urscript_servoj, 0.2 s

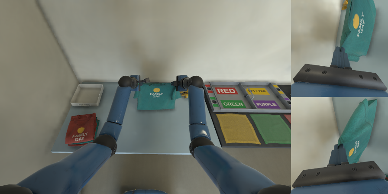R joints 5 30 80 22 -68 -102, 754 -191 334, 67 30 -68, -71 0 -71, 3. L joints -12 32 76 11 -61 93, 758 31 333, 67 -31 -67, -70 0 -71, 3. Torso joints 822. Base. Head 0 50. Camera 108 0 963, 64 0 -77, 0 -100 0
servoj([0.0794, 0.5267, 1.3971, 0.3888, -1.1858, -1.7825]) # right
rq_move(247) # right
servoj([-0.2137, 0.5661, 1.3217, 0.1876, -1.0692, 1.6289]) # left
rq_move(247) # left
set_torso([0.822])
set_base([0.000, 0.000, 0.0000])
set_head([0.0002, 0.8712])

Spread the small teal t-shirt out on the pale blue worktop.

servoj([0.0720, 0.4716, 1.4581, 0.3654, -1.1758, -1.8275]) # right
rq_move(239) # right
servoj([-0.2279, 0.5151, 1.3784, 0.1540, -1.0655, 1.5944]) # left
rq_move(239) # left
set_head([0.0002, 0.8727])
